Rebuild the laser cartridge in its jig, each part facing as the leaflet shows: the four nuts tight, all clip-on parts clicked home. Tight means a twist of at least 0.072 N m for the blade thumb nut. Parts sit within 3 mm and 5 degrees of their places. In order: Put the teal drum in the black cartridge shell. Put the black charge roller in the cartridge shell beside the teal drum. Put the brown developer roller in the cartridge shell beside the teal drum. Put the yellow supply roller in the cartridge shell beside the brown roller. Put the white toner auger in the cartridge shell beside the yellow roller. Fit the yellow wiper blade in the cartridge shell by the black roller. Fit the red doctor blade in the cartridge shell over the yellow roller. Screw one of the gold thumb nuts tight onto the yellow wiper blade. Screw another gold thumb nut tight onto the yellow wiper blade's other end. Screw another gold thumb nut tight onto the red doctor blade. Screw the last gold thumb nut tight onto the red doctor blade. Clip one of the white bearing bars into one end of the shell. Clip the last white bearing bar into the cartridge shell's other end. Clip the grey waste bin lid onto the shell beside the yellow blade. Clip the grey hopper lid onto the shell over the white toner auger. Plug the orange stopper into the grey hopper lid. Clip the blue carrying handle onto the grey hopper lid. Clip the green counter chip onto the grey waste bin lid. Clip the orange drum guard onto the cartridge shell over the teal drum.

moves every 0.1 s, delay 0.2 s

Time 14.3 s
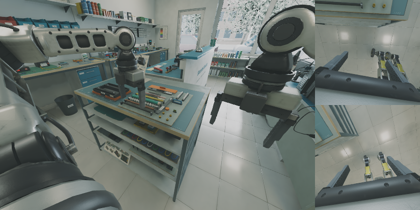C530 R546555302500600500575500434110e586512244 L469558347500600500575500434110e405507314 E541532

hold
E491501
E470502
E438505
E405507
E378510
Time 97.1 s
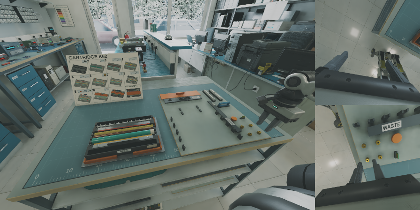C536 R610594333500600500480500598029e617545261 L375555253500600500591500542110e379505181 E475537

hold
R502510500
R504519500
R503522500
R501519500
R500511500
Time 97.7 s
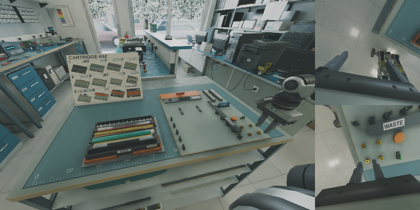C536 R611600333500600500480500598029e617544261 L375555253500600500591500542110e379505181 E475537

hold
hold
R500500500500500500471
hold
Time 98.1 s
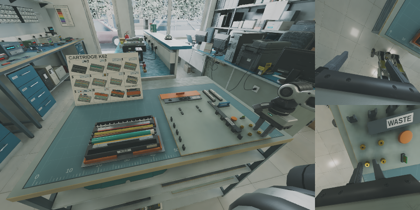C536 R611604333500600500480500598029e617544261 L375555253500600500591500542110e379505181 E475537

R500500500
hold
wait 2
R500488500
R498475500e500500500
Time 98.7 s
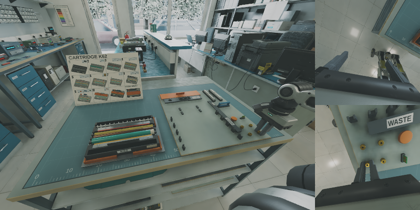C536 R611604333500600500480500598013e617544261 L375555253500600500591500542110e379505181 E475537

R490469499e500500501
R481469498499498500500e500499503
R473476497499491500500e499501506
R467485497500485500500
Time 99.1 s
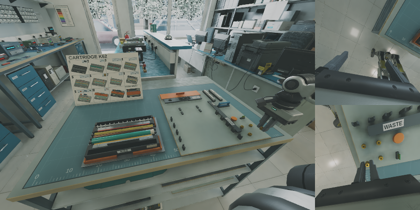C536 R608593333500600500480500598013e617544261 L375555253500600500591500542110e379505181 E475537

R460493497500482500500
R453498496500482500500
R450500495500482500500
R449500495499482501500
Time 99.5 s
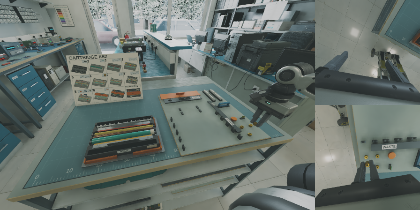C536 R593588331501600500458500591013e616543265 L374555253500600500591500542110e379505181 E475537

R449500495499482501500e496495523
R449500495500482501500
R449500495500482500500
R449501494500482500500
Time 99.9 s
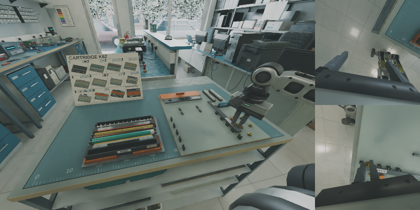C536 R570587329500600500435500576013e615540275 L375555253500600500591500542110e379505181 E475537

R449501495500482501500
R449500495500482501500
R449500495500482501500
R449500495500482501500e469484541
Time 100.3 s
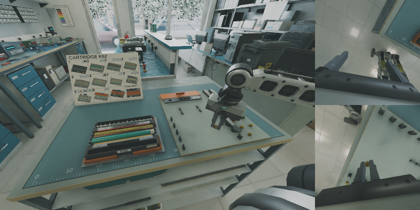C536 R548588327501600500417501556013e608534291 L375555253500600500591500542110e379505181 E475537

R449500495500482500500e465483541
R449500496500482500500e460484539
R449500496500482501500e457487535
R449500495500481501500e456489531
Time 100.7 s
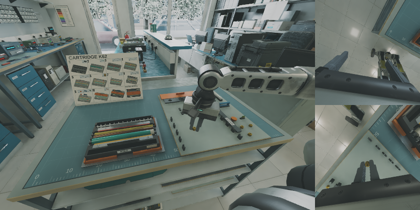C536 R526588324501600500405501531013e592527309 L374555253500600500591500542110e379505181 E475537

R449500495500481501500e453490527
R450500495500482501500
R452500495500484500500
R457500496500485500500
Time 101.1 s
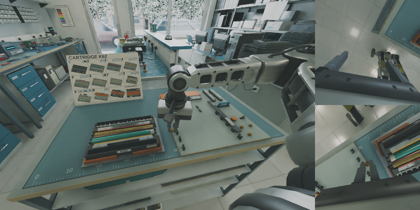C536 R503588322501600500400501503013e572522322 L375554253500600500591500542110e379505181 E475537

R466500497500488501500
R477500498500492501500
R488500499500496501500
hold
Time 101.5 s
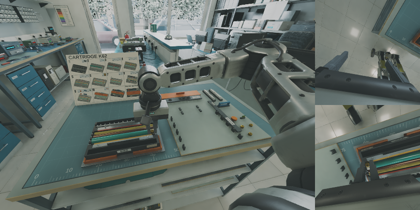C536 R486588321501600500401501483013e556522326 L375554253500600500591500542110e379505181 E475537

hold
hold
hold
hold
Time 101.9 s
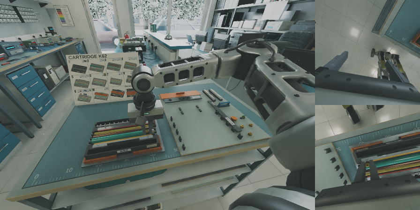C536 R484588321500600500402500481013e556522326 L375554253500600500591500542110e379505181 E475537

hold
R501504500500499500500
R501508499
R500509499e497499501
R500508500e497500501
R500508500
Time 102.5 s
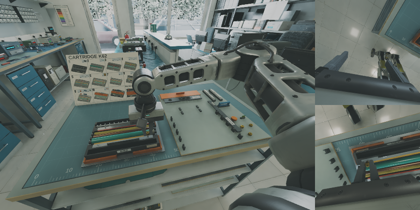C536 R485591320500600500402500480013e555523326 L374555253500600500591500542110e379505181 E475537

R501509500
hold
hold
hold
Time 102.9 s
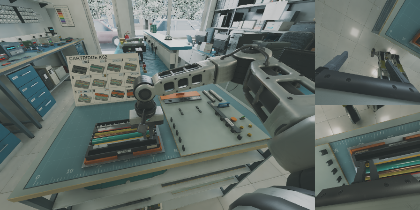C536 R485594320500600500402500480013e555525327 L375556253500600500591500542110e379505181 E475537

R500501501500523499500
R500501501500546499500
R500501501500555500500e500498500
R500501501500556500500
R500501501500555500500
